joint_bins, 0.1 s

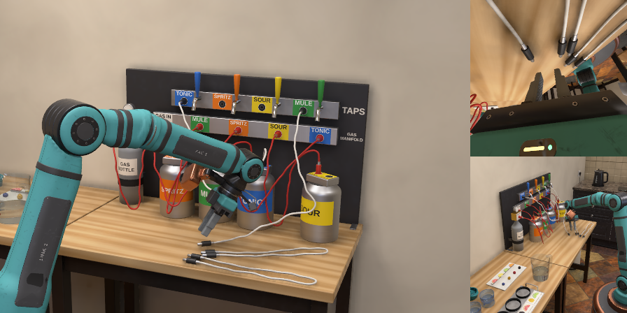R joints 50 14 98 11 98 -160, 483 -437 845, -18 51 -84, -95 -32 0, 24. Camera -1216 -551 1493, 97 2 -24, 2 -100 3

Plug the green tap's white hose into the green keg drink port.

128 129 128 128 129 128 56
